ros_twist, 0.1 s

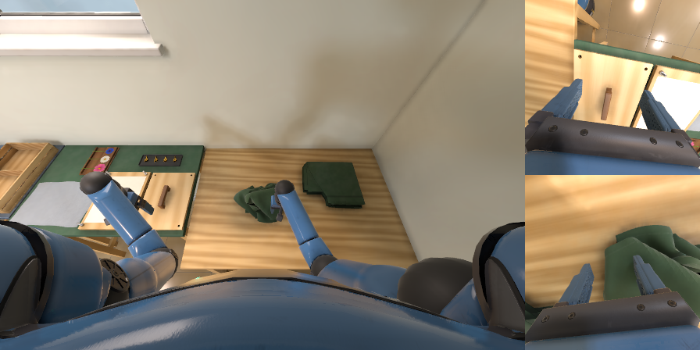R 448 -87 886, 0 0 -100, 0 100 0, 66. L 383 511 1043, 0 0 -100, 0 100 0, 94. Base. Head 0 57. Camera 100 0 1757, 54 0 -84, 0 -100 0

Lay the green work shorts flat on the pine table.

right_twist: {linear: {x: 0.005, y: 0.001, z: -0.078}, angular: {x: 0.00, y: 0.00, z: 0.00}}
right_gripper: {position: 0.066}
left_twist: {linear: {x: 0.000, y: 0.000, z: 0.000}, angular: {x: 0.00, y: 0.00, z: 0.00}}
left_gripper: {position: 0.094}
cmd_vel: {linear: {x: 0.000, y: 0.000}, angular: {z: 0.00}}
head: {pan: 0.00, tilt: 0.00}
